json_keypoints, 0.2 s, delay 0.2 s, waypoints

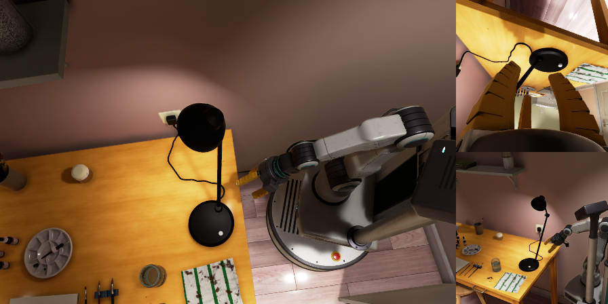R 368 126 904, 61 25 -76, -68 66 -33, 58. Camera 304 413 1910, 14 -36 -92, -97 -23 -6
{"arm": {"points": [295.1, 96.5, 995.2, 394.5, 100.2, 917.4, 341.4, 151.8, 891.5]}}

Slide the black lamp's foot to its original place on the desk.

{"arm": {"points": [294.9, 97.0, 966.5, 394.4, 101.4, 889.2, 341.8, 152.0, 863.1]}}
